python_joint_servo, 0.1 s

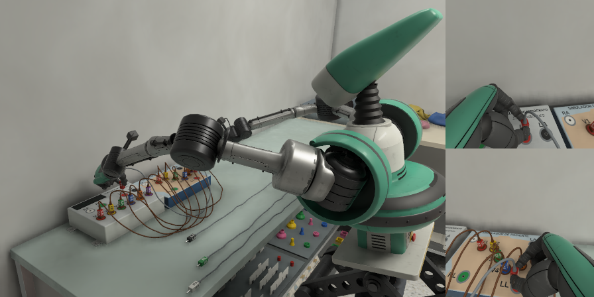R joints 105 42 -107 91 60 -30 93, 666 -69 896, 13 59 -80, 98 -18 4, 2, tips 15 35 124, 16 58 125, 6 45 63, -10 42 56, -22 42 51. L joints 121 31 -146 59 0 20 172, 751 217 910, 13 -60 -79, -98 -17 -4, 2, tips 16 -34 124, 16 -57 125, 6 -45 63, -10 -43 56, -22 -42 50. Torso joints 195. Base. Camera -134 913 1419, 54 -77 -34, -82 -58 2
right.servo_j([1.837, 0.727, -1.871, 1.583, 1.040, -0.526, 1.619])
right.gripper.move(0.002)
right.move_thumb(0.015, 0.035, 0.124)
right.move_index(0.016, 0.058, 0.125)
right.move_middle(0.006, 0.045, 0.063)
right.move_ring(-0.010, 0.042, 0.056)
right.move_little(-0.022, 0.042, 0.051)
left.servo_j([2.106, 0.540, -2.541, 1.031, 0.008, 0.346, 2.998])
left.gripper.move(0.002)
left.move_thumb(0.016, -0.034, 0.124)
left.move_index(0.016, -0.057, 0.125)
left.move_middle(0.006, -0.045, 0.063)
left.move_ring(-0.010, -0.043, 0.056)
left.move_little(-0.022, -0.042, 0.050)
torso.move(0.195)
base.move(0.000, 0.000, 0.000)

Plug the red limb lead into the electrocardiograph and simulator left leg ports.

right.servo_j([1.830, 0.723, -1.872, 1.578, 1.046, -0.527, 1.617])
right.gripper.move(0.000)
right.move_thumb(0.016, 0.045, 0.120)
right.move_index(0.018, 0.048, 0.122)
left.servo_j([2.100, 0.529, -2.551, 1.017, 0.011, 0.357, 3.007])
left.gripper.move(0.000)
left.move_thumb(0.017, -0.044, 0.121)
left.move_index(0.018, -0.048, 0.122)
